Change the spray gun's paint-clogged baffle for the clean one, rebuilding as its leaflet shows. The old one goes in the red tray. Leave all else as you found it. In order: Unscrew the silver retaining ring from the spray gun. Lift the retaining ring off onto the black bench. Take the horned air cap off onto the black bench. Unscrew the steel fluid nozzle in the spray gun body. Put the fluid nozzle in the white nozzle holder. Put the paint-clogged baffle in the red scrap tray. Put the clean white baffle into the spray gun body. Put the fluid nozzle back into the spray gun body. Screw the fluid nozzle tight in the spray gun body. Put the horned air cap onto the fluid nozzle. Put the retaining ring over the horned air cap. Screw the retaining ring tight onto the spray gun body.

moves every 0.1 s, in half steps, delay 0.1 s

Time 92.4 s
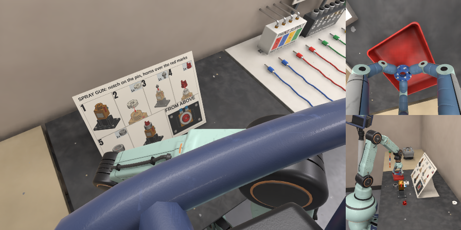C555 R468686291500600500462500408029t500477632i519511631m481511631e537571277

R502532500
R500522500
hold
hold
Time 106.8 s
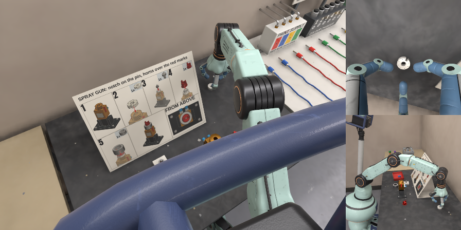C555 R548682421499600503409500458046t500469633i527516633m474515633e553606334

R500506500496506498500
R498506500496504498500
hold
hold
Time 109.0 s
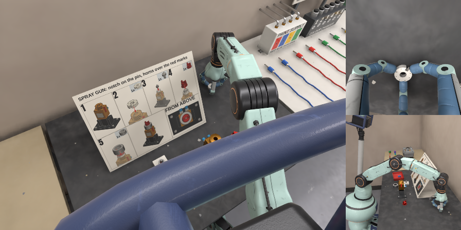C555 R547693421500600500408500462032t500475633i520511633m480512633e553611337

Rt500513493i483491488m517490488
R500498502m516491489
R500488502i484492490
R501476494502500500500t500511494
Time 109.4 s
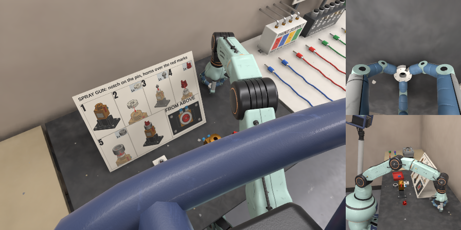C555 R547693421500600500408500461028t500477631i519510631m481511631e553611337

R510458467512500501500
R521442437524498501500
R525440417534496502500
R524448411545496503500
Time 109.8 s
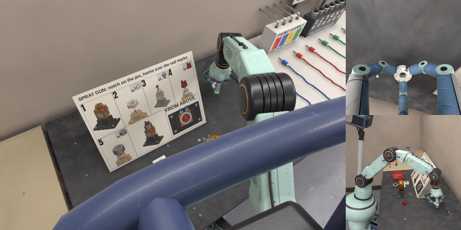C555 R550685415499600509408503461028t500477631i519510631m481511631e553596327

R521452403542496501500
R518450393532494498500
R513448390522494497500
R505450389508494499500
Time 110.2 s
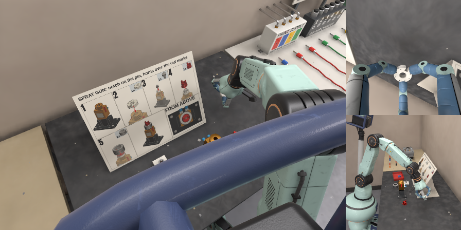C555 R555671391497591542410515460028t500477631i519510631m481511631e553573294

R493450388500494500500
R483452389496494498500
R475454390488494499500
R465458393472492499500
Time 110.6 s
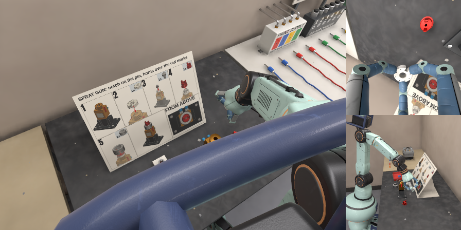C555 R553660367496590544412517456028t500477631i519510631m481511631e553566265

R454460397455492497500
R446466400443494495500
R447480409447496492500
R453500425463496492500
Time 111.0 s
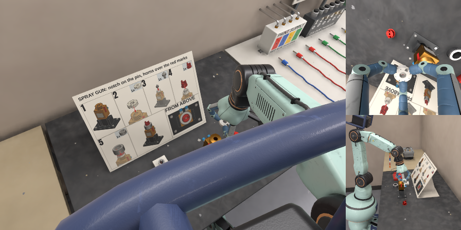C555 R543653343497599514414504449028t500477631i519510631m481511631e556565253

R468510449477496495500i485491490
R485506478
hold
hold
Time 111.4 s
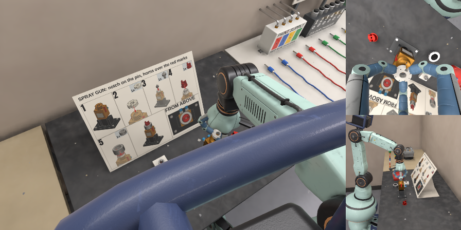C555 R537654334500600501415501447028t500477632i519510631m481511631e558565254

hold
R498512500
R498522498
R498526498500502500500
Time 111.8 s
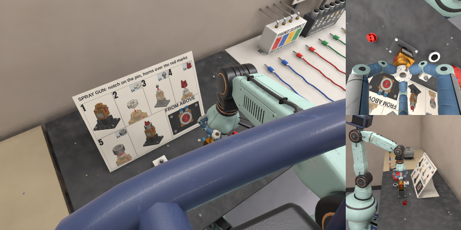C555 R537656334500600500415500447028t500477632i519510631m481511631e558565255

R500524500
R500514500
hold
hold
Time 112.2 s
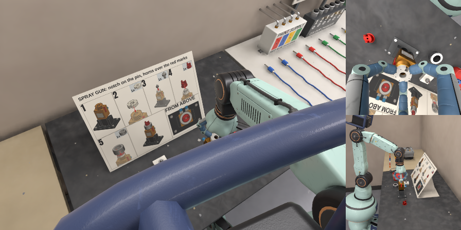C555 R537659334500600500415500448028t500477631i519510631m481511631e557565256

R500502500t500506497i492495495m508495495
R500502500500498500500t500500499i499500500m501500500
Rt500498500i502501500m498501500
Rt500496500i503502500m497502500
R500502500500498500500t500493501i506504500m494504500
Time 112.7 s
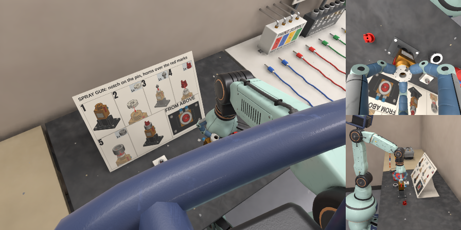C555 R537660334500600500415500447032t500475631i521511632m480511632e558565256

R500498500t500493501i507504501m493504501
R500482500t500497501i504503501m495503501
R498468500500498500500m498501501
R481460496500490500500
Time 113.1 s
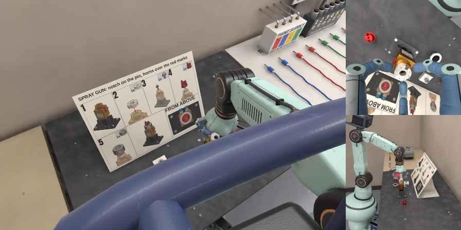C555 R537658334500600500416500446046t500468632i526515632m474515632e558565255

R463460492500480500500
R444486488498474500500
R432514486498472500500
R430532488500470500500
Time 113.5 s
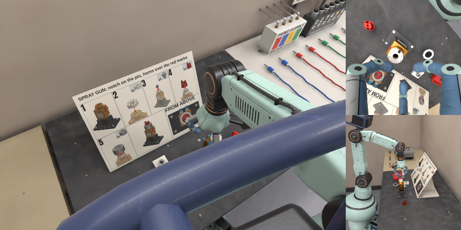C555 R528652332500600500425500433046t500469633i526515632m473515633e560565255

R434540487500468502500
R436546485498466502500
R438550485500466502500
R438552487500466502500
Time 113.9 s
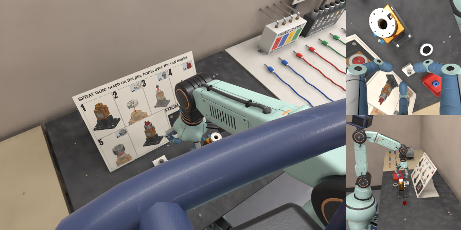C555 R513661329501600500444500417046t500469633i526515632m473515633e559565263

R440554487498466502500
R440556487500468502500
R444554488500472502500
R452550489500476502500
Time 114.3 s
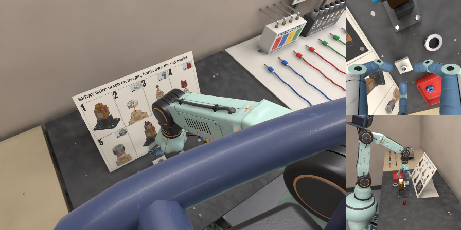C555 R500673326501600500466500406046t500469633i526515632m473515633e553567272

R463542492500482502500
R481524496
hold
hold
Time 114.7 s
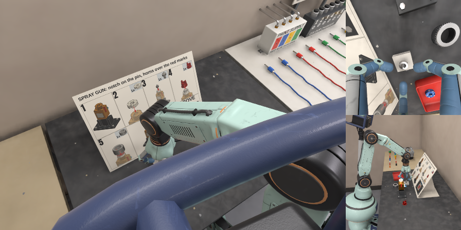C555 R493680325500600500476500403046t500469633i526515632m473515633e547569277

R500500500
R500502500t500504500i497498500m504498500
R500512500
R500522500
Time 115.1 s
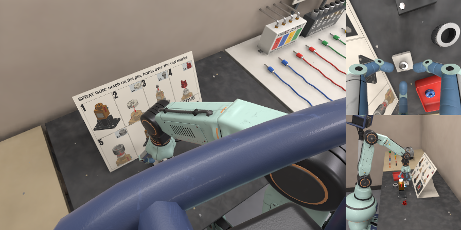C555 R493680325500600500476500403042t500471633i525515632m475514633e547569277

R500530500t500504498i496498498m504498498
R500532500t500501500i499500500m501500500
R500526500m499500500
R500518500i501501501
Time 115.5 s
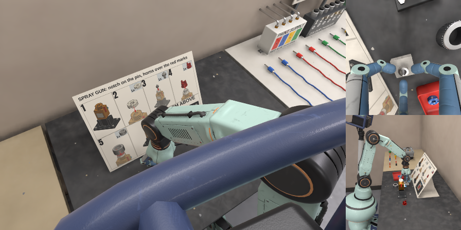C555 R493687325500600500476500403036t500474632i522513632m478513632e545570280

R500508500t500499500
hold
hold
Rt500505500i496497500m504498500
hold
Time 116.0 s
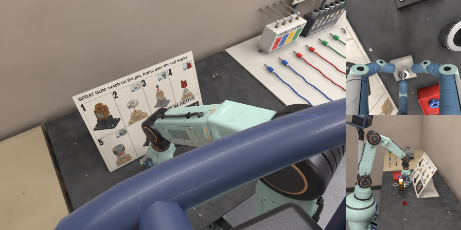C555 R493688325500600500476500403038t500473632i523514632m477513632e544570281

Rt500505500i496497500m504498500
Rt500503500i496498500m504498500
Rt500502500i496498500m504498500
Rt500503500i496498500m504498500
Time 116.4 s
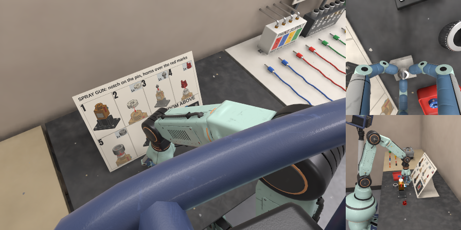C555 R493688325500600500476500403026t500479632i518510632m482510632e544570281

Rt500503500i496498500m504498500
Rt500504500i496498500m504498500
Rt500502499i496498498m504498498
Rt500507494i488493491m511493491
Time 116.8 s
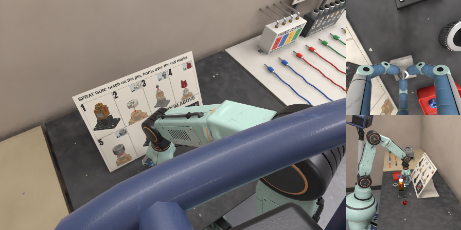C555 R493688325500600500476500403020t500482633i515509633m485509633e544570281

Rt500513490i481489483m518489484
Rt500514490i480488483m520489483
R500490500i482489485m519490485
R500472500
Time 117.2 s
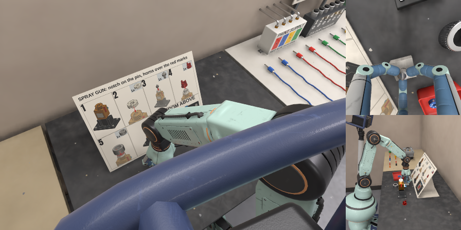C555 R493688325500600500476500403016t500483631i513508631m485507631e544570281

R512450503
R531432506
R550424510
R560426513
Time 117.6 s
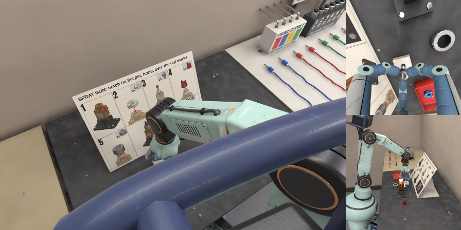C555 R498676326499600500476500403016t500483631i513508631m485507631e549568276

R566430514500502498500
R570434516
R572436516498502498500
R574438516
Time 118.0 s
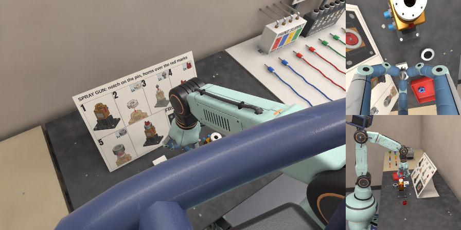C555 R513661329499600500475500403016t500483631i513508631m485507631e559565265

R575442518500502498500
R578446517
R576462517500502498500i483488486m520491485
R566490514
